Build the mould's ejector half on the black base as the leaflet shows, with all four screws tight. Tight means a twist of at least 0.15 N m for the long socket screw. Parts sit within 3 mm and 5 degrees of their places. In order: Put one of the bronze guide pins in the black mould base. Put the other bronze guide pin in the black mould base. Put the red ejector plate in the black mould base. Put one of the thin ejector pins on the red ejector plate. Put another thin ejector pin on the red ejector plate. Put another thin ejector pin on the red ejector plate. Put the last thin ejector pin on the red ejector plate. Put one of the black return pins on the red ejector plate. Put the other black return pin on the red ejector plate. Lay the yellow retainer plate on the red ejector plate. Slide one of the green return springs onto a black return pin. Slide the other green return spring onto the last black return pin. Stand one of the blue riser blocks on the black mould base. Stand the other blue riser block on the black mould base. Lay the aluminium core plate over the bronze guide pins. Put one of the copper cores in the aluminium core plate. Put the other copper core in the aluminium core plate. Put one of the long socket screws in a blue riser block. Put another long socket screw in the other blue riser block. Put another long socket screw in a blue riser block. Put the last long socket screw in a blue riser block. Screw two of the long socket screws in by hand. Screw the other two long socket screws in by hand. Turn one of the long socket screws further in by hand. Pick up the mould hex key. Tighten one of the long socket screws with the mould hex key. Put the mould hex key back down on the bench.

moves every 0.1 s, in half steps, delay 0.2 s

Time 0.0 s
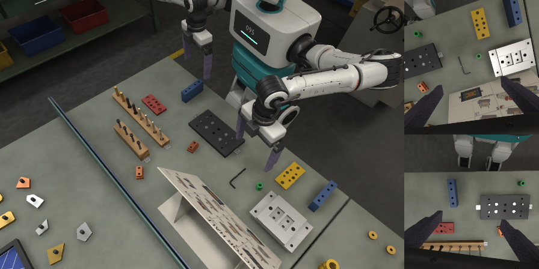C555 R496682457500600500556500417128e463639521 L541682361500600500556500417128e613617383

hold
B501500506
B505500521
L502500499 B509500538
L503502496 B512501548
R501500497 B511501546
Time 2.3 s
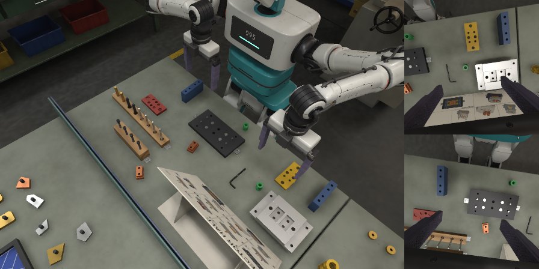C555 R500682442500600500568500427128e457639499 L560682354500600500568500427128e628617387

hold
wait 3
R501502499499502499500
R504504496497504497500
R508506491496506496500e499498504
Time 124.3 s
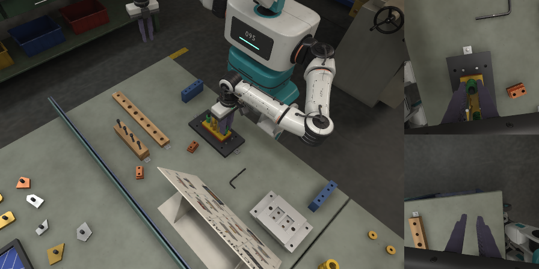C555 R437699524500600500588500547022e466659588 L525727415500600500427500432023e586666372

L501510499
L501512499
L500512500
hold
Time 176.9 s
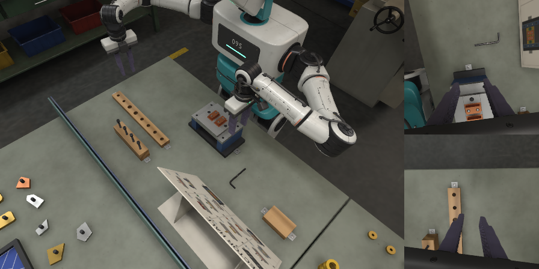C555 R420707469501600501582499557034e433657540 L538704396499600500427499432053e601656358

R490522370499490501500e497500383 L577490402
R488522372499490501500 L577490402
R489520377497490503500 L575490404
R489518389497490503500 L573490407
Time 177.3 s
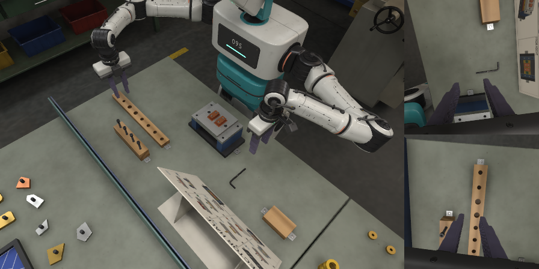C555 R418711441501600501577499564034e432657513 L555702375499600501427500432053e626658365

R492520415499492501500 L563492420
R493524448 L550494438
R494522476 L530496460
L512498484
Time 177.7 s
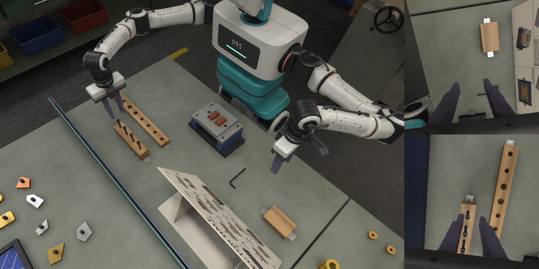C555 R416716422501600501573499568034e438658493 L569700357499600501427500432053e638659372

hold
hold
L499500499
R500506500499500501500
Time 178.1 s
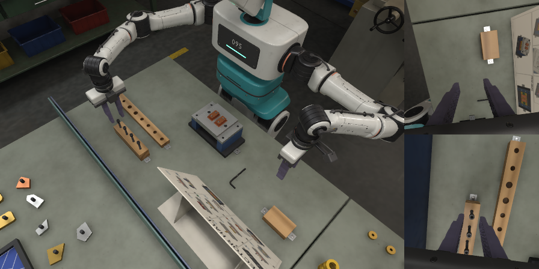C555 R416717421500600501573500568034e438659492 L570700355500600500427500432053e639659373

R499518501
R497526503
R497526503499498499500
R499520501499498499466
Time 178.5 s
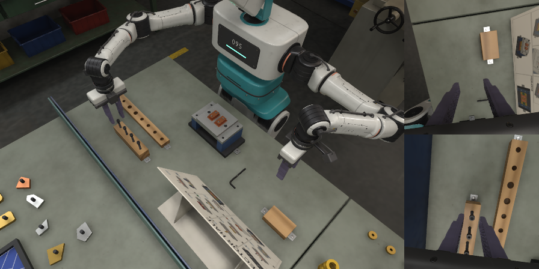C555 R415721422499600500573500568034e437660493 L570700355500600500427500432053e638659373

hold
R501502499
hold
hold
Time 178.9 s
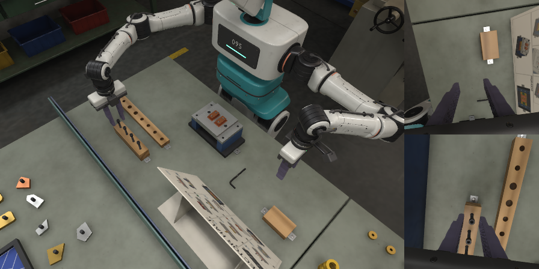C555 R415723422500600499573501569034e437662494 L570700355500600500427500432053e638659373

hold
hold
hold
R500488500
R500468500
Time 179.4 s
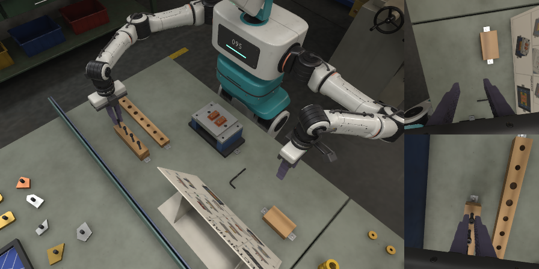C555 R415723422500600499573501569012e437662494 L570700355500600500427500432053e638659373

R500452500
R500444500e503466497
R504444501
R511444502
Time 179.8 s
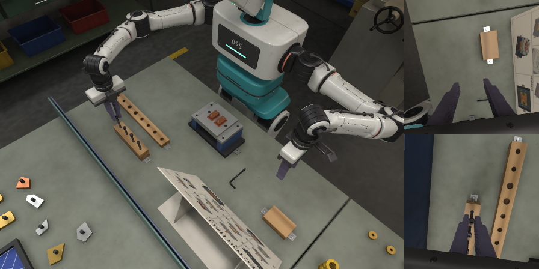C555 R415714422500600499573501569012e437657493 L570700355500600500427500432053e638659373

R536452505
R568460507
R597472511
R618478514
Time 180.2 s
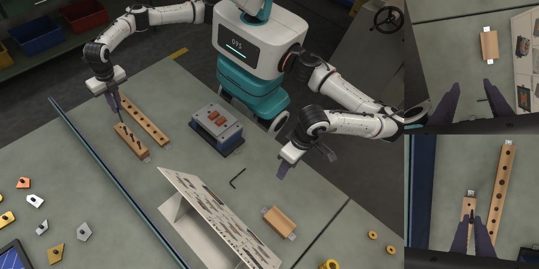C555 R423704423499600499573501569012e437653495 L570700355500600500427500432053e638659373

R628482515e499488507
R631484515e504468501
R630484517e508466491
R630482517e513476477
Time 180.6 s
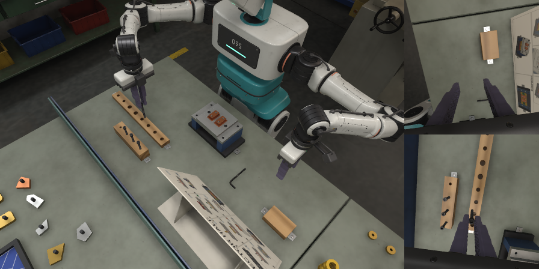C555 R450699425499600499573502569012e437649498 L570700355500600500427500432053e638659373

R630482514e518482465
R630484514e523480459
R624490514
R613498512
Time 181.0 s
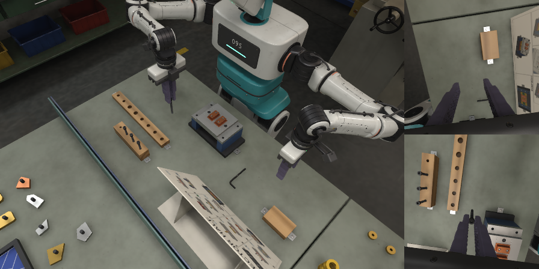C555 R478696428499600499573502569012e440644492 L570700355500600500427500432053e638659373

R584512508
R544528505
R516528501
R503514500
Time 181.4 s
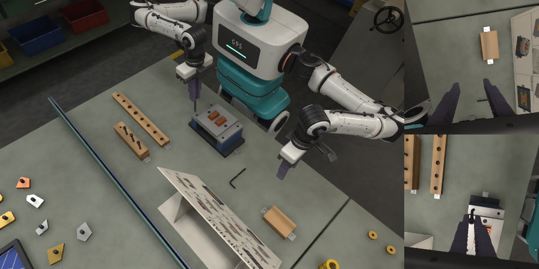C555 R496698430499600499573501569012e444643484 L570700355500600500427500432053e638659373

hold
hold
hold
R497502500
R496506502
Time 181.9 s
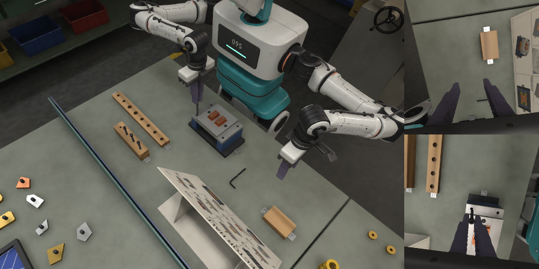C555 R496700430500600499573501569012e444644484 L570700355500600500427500432053e638659373

R496510502
R499510501
R500510500
R501510499
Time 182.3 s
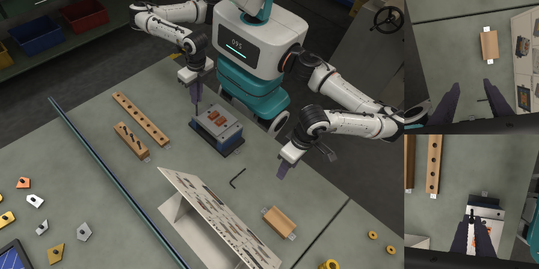C555 R495702431500600499573501569012e444645484 L570700355500600500427500432053e638659373

R500512500
R500512500
R500512500
R500510500
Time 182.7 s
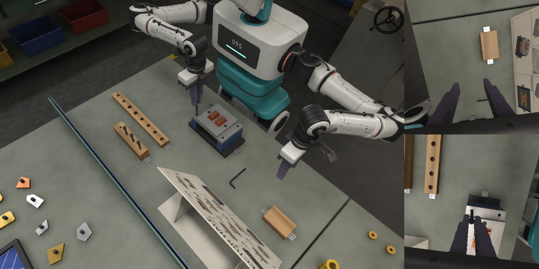C555 R495704430500600499573501569012e443647484 L570700355500600500427500432053e638659373

R500510500
R500510500
R500512500
R500512500
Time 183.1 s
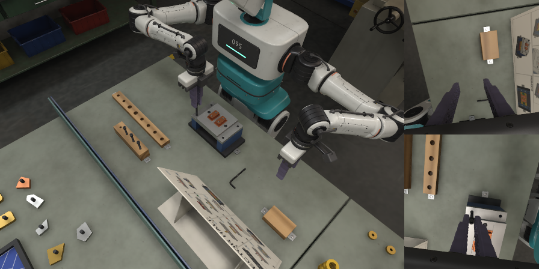C555 R495706430500600499573501569012e443648484 L570700355500600500427500432053e638659373

R500510500
R500510500
R500512500
R500512500
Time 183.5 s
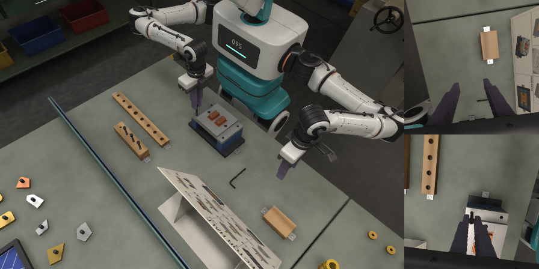C555 R495709430500600499573501569012e443650484 L570700355500600500427500432053e638659373

R500510500
R500510500
R500510500
R500510500
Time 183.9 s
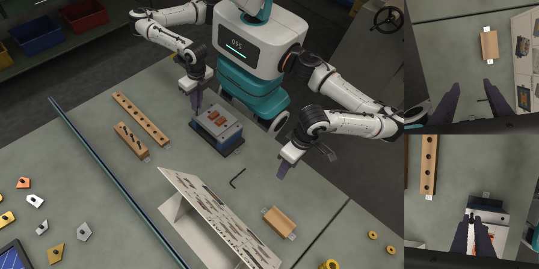C555 R495711430500600499573501569012e443651484 L570700355500600500427500432053e638659373

R500512500e500500500
R500512500e500500500
R500510500e500502500
R500510500
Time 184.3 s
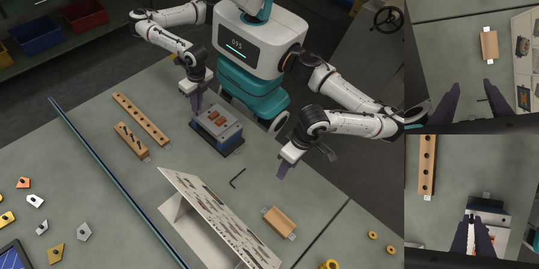C555 R495714430500600499573501569012e443651484 L570700355500600500427500432053e638659373

R500510500
R500512500
R500512500
R500510500
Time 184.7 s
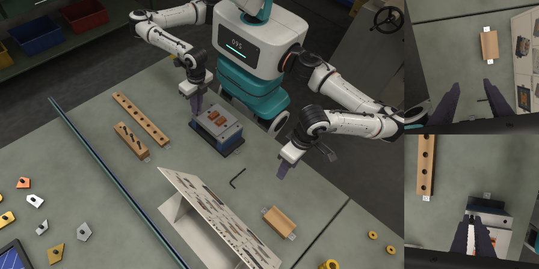C555 R495716430500600499573501569012e442653484 L570700355500600500427500432053e638659373

R500510500
R500512500
R500512500
R500510500
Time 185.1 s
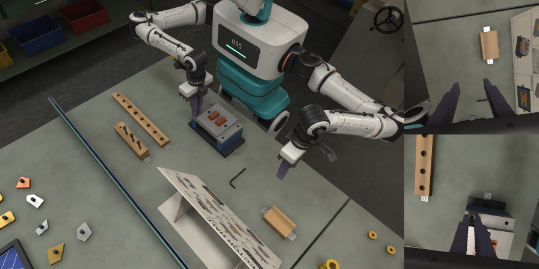C555 R495719430500600499573501569012e442654484 L570700355500600500427500432053e638659373

R500508500
hold
hold
R499500499500500500512
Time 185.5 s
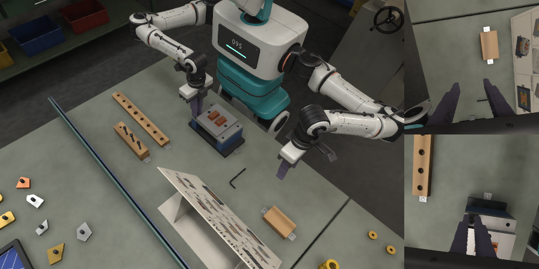C555 R496721430500600499573501569012e442655484 L570700355500600500427500432053e638659373

hold
hold
hold
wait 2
R501494501
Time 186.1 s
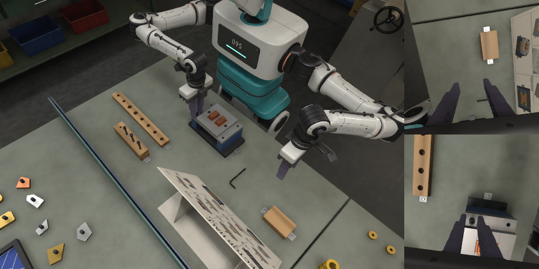C555 R495721430500600499573501569024e442655484 L570700355500600500427500432053e638659373

R499472501
R491448498500500500510
R462448485499500499500
R429462469496500496500
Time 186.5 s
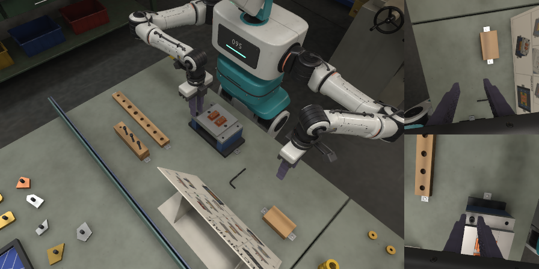C555 R495715430500600499573501569034e442652484 L570700355500600500427500432053e638659373

R400484456495502493500
R384504450494502495500e481510537
R378512448494500495500
R378510448491500495500
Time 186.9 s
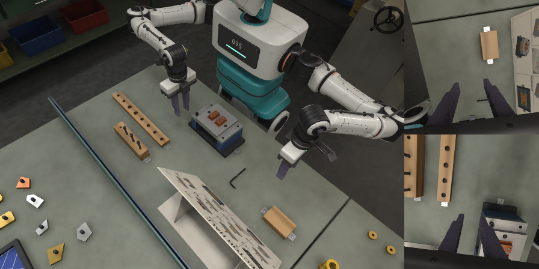C555 R475710422504600496573500568034e439653491 L570700355500600500427500432053e638659373

R377512449491500495500
R378512448491500495500
R387510450493500496500e511504475
R403510456494500498500
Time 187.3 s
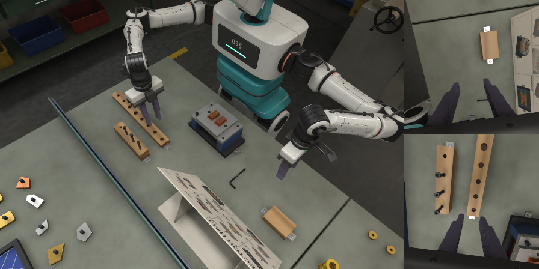C555 R448713411510599491573499568034e438657492 L570700355500600500427500432053e638659373

R432516469494500500500
R462524482496500502500
R484518491
hold
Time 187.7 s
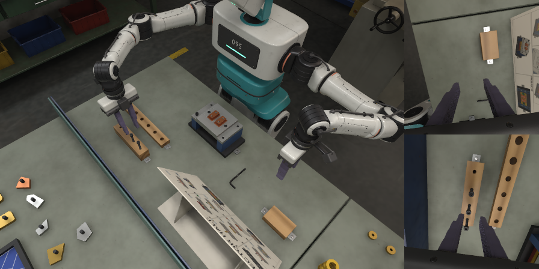C555 R432716405512599488573500568034e441658486 L570700355500600500427500432053e638659373

hold
hold
R500512500
R501524499499500499500
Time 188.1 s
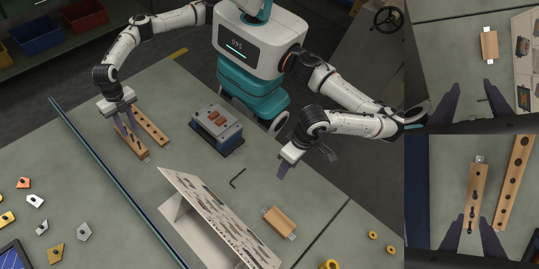C555 R432717404511599487573501568034e441658486 L570700355500600500427500432053e638659373

R501530499
R500524500500502500466
R500514500
R500504500500500500500
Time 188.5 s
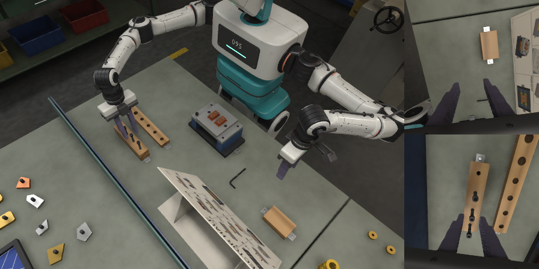C555 R432722404512598487573500568034e441661486 L570700355500600500427500432053e638659373

hold
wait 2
R500496500
R500480500
R500460500
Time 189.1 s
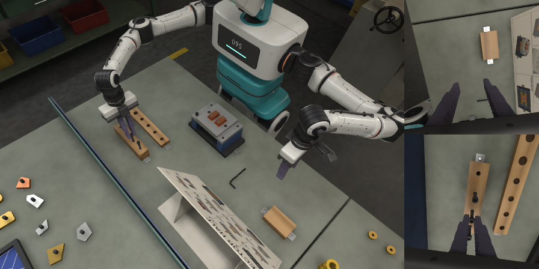C555 R432723404512598487573500568012e441662486 L570700355500600500427500432053e638659373

R500448500
R501446501
R506444500e504466496
R517448499
